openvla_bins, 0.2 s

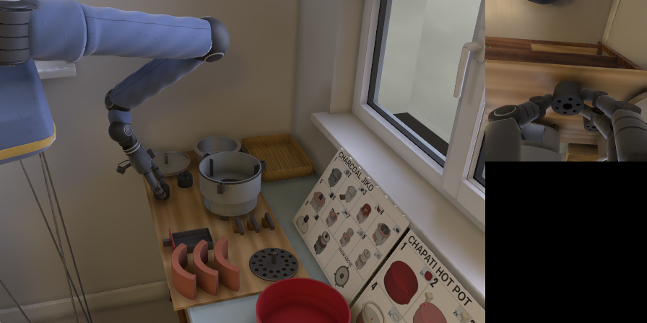R -287 95 1897, 40 74 54, -27 -47 84, 44, tips 0 -33 176, 15 33 178, -15 34 178. Camera 1847, 1 -87 -50

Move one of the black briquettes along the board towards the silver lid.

126 131 139 128 128 128 50 128 128 128 128 128 128 128 128 128
